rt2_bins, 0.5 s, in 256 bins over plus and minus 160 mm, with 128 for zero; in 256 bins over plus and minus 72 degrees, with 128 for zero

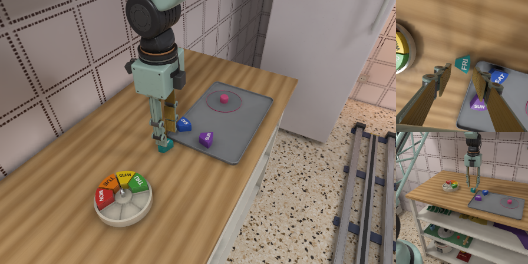R 855 -4 77, 0 0 -100, 15 -99 0, 54. Camera 508 444 611, 34 -64 -69, -88 -48 1

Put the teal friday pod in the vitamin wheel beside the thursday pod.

0 128 128 107 128 128 128 235
